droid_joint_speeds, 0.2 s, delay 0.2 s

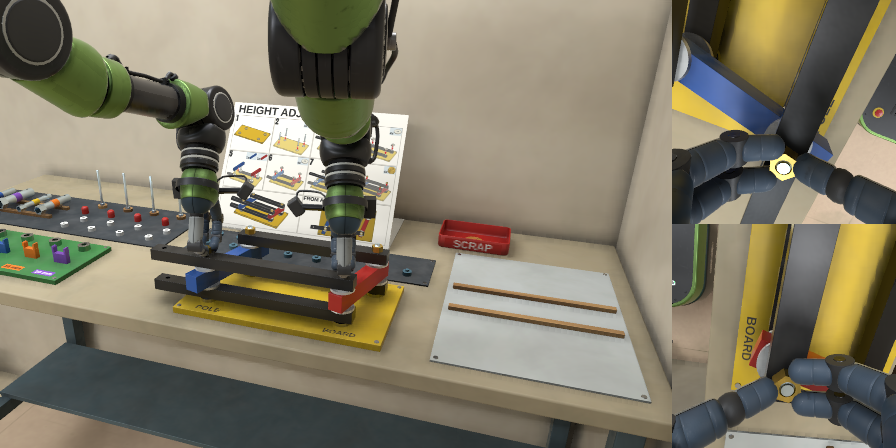R joints -13 29 44 -3 -108 -4, 551 -122 95, 8 2 -100, 96 28 8, 7, tips 0 -13 128, 12 12 130, -12 12 130. L joints -10 28 45 15 -105 25, 552 119 94, 7 2 -100, -96 -26 -8, 7, tips 0 15 128, 12 -8 131, -12 -11 130. Torso joints 834. Base. Camera -201 -329 496, 89 26 -38, 29 -96 2

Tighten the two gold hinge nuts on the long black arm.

[0.15, -0.14, 0.21, 0.77, 0.32, 1.39, 1.00, 0.000, 0.000, 0.000, 0.000, 0.000, 0.000, 0.000, 0.000, 0.000, -0.15, -0.05, 0.09, -0.86, 0.08, -1.42, 1.00, 0.000, 0.009, 0.004, 0.000, 0.000, 0.000, 0.000, 0.000, 0.000, 0.000, 0.000, 0.000, 0.00]
